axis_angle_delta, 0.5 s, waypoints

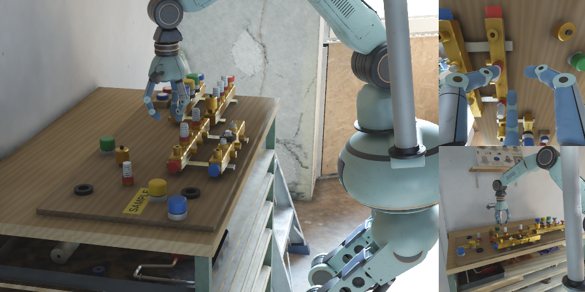R 470 268 144, -1 0 -100, 85 -53 -1, 44, tips 0 -30 147, 26 15 147, -26 15 147. Base. Camera 3 1830 700, 20 -91 -37, -98 -21 0

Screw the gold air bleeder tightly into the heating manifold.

position: 10.3 5.3 -3.9; rotation: 0.01 -0.05 1.00 25.1; gripper: 4.5; thumb: 0.0 0.0 0.0; index: 0.1 0.1 0.0; middle: 0.0 0.0 0.0
base: 0.0 0.0 0.0
